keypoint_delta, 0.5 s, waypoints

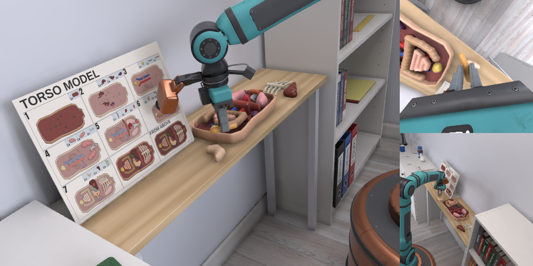R 4 453 884, 6 100 5, 20 3 -98, 15. Camera 1292, -6 47 88, 99 13 0

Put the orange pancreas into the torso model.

R553502645530499486493499498
